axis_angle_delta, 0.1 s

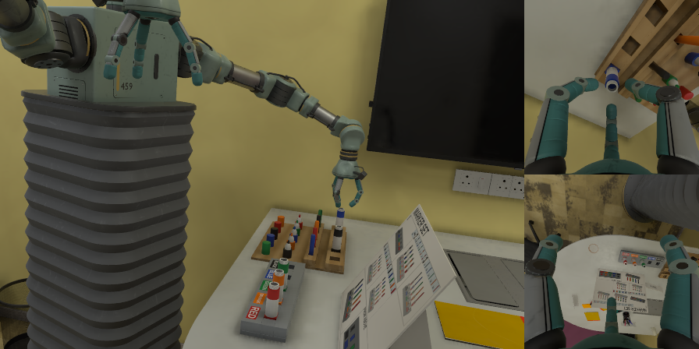R 377 -241 517, 0 0 -100, 0 100 0, 142, tips 0 -82 147, 71 41 147, -71 41 147. L 425 642 129, 0 0 -100, -7 -100 0, 45, tips 0 31 147, 27 -15 147, -27 -16 147. Base. Camera 957 -818 534, -50 84 -21, 85 52 9

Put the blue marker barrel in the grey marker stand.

right position: 0.0 0.0 0.0
left position: 0.0 -0.1 0.1; gripper: 4.6; thumb: 0.0 0.0 0.0; index: 0.0 0.0 0.0; middle: 0.0 0.0 0.0
base: 0.0 0.0 0.0
